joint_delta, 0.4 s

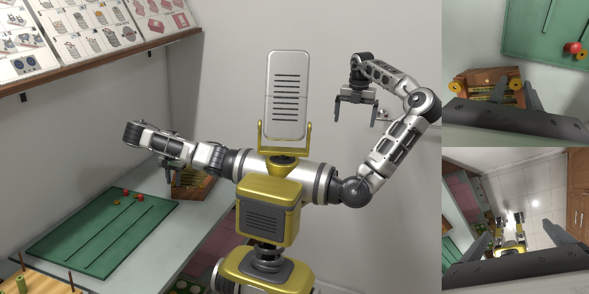R joints 154 29 -121 88 -38 99 -132, 376 -148 434, 0 0 -100, 0 -100 0, 110. L joints 43 110 -68 105 99 -64 -3, 257 547 77, 0 0 -100, -1 100 0, 35. Torso joints 389. Base. Camera -1030 -328 960, 81 41 -42, 44 -90 -1

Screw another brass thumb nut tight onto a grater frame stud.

R500501500502500499500500 L501498499499499498987500 T501 B500500500
